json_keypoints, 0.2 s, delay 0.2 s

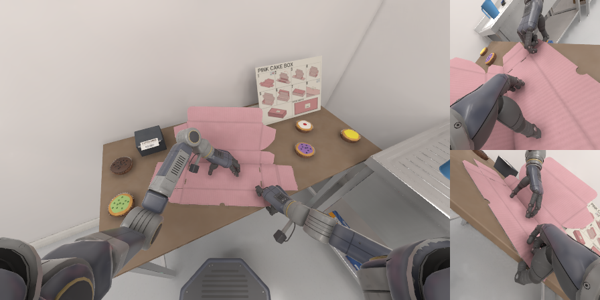R 371 -151 -8, 25 17 -95, 80 52 30, 27, tips 16 18 107, 16 75 107, 6 43 74, -10 40 66, -21 39 60. L 489 6 15, 1 -4 -100, 4 100 -4, 96, tips 15 12 123, 21 -106 124, 4 -106 126, -13 -106 122, -28 -104 103. Base. Head 0 50. Camera 105 0 630, 64 0 -77, 0 -100 0
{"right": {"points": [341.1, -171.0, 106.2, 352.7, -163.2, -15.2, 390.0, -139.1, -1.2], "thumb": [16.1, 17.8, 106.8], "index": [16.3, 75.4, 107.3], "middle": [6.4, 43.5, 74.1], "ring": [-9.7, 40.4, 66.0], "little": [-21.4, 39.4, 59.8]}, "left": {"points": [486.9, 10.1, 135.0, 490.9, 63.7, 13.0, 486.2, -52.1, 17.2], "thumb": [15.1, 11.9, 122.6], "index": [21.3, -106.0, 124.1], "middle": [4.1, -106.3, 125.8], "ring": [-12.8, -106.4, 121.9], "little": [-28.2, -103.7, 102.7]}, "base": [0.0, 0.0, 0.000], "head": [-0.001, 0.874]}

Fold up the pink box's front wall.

{"right": {"points": [345.4, -170.2, 111.9, 356.7, -162.5, -9.6, 394.3, -138.3, 4.5], "thumb": [15.9, 18.3, 106.5], "index": [16.2, 75.6, 107.7], "middle": [6.4, 43.5, 74.3], "ring": [-9.8, 40.5, 66.1], "little": [-21.2, 39.5, 59.8]}, "left": {"points": [487.2, 6.6, 120.6, 488.9, 60.5, 0.4, 485.2, -47.7, 0.7], "thumb": [15.2, 7.6, 123.5], "index": [21.5, -106.3, 123.7], "middle": [2.0, -102.2, 126.8], "ring": [-12.7, -106.6, 121.8], "little": [-28.4, -104.6, 102.4]}, "base": [0.0, -0.1, 0.000], "head": [0.001, 0.874]}
